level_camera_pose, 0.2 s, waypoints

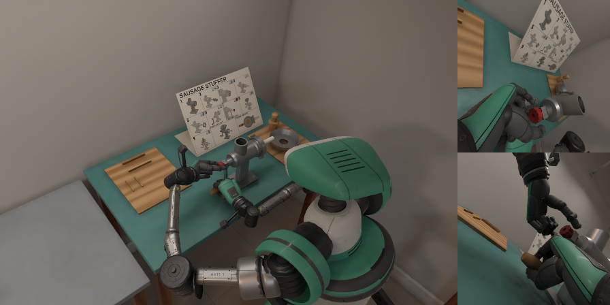R -8 1035 936, -43 61 67, -39 -79 47, 0, tips 17 36 122, 17 49 123, 7 45 63, -10 43 56, -22 42 51. L 6 919 943, 95 18 27, 33 -47 -82, 31, tips 15 -15 125, 15 -78 126, 6 -44 74, -10 -41 66, -21 -39 60. Base. Camera 1070, 3 67 74, 100 -4 0
R498759484457561567461421547000t500500500i500500500m500500500r500500500l500500500 L502730486595518527533453418031t500500500i500500500m500500500r500500500l500500500 B500500500

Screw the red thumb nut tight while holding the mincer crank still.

R498758484457561567461421547000t501523491i504483492l501499501 L501729486594520527533440427031
